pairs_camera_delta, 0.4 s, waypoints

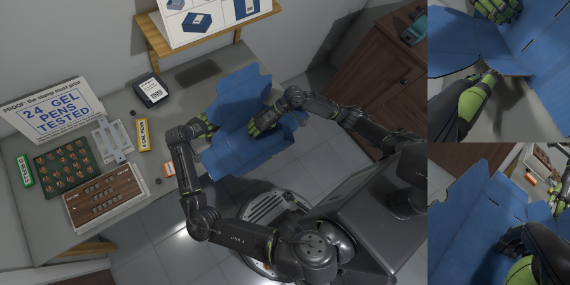R 205 -41 1028, -6 40 92, -88 41 -24, 59, tips 15 9 124, 21 83 125, 4 83 125, -13 85 122, -28 87 109. L -72 -31 1006, -20 18 96, -79 55 -27, 28, tips 53 -104 75, 26 -141 100, 4 -154 102, -18 -144 98, -40 -123 85. Base. Camera 1668, 6 -40 -91

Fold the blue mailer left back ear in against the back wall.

R: position x=+2 y=+5 z=+11 rotation rx=+0.1 ry=+0.8 rz=-0.3 grip=+1 thumb thumb_x=+0 thumb_y=+1 thumb_z=+0 index index_x=+0 index_y=+2 index_z=+1 middle middle_x=-1 middle_y=+2 middle_z=+1 ring ring_x=+0 ring_y=+0 ring_z=+0 | L: position x=+42 y=+26 z=+6 rotation rx=-0.5 ry=+8.5 rz=+0.3 grip=-1 thumb thumb_x=+2 thumb_y=+0 thumb_z=+0 index index_x=+1 index_y=+0 index_z=+0 middle middle_x=+0 middle_y=+0 middle_z=+0 ring ring_x=+0 ring_y=+0 ring_z=+0 little little_x=+0 little_y=+1 little_z=+1 | base forward=+0 left=+0 turn_left=+0.0
